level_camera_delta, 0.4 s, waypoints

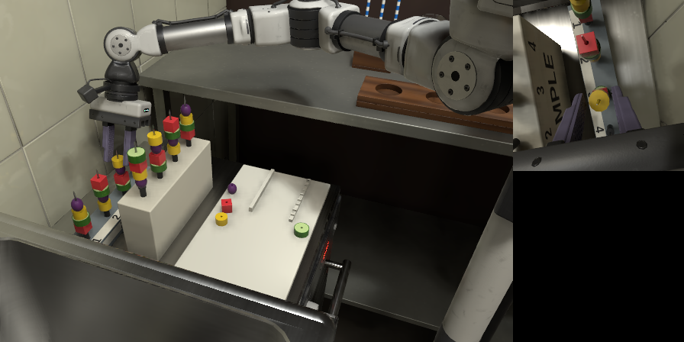R -275 532 764, -12 93 -36, -95 0 31, 34. Base. Camera 664, 1 59 81, 100 -1 0

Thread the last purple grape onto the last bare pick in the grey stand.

R500493500500500500503 B500500500
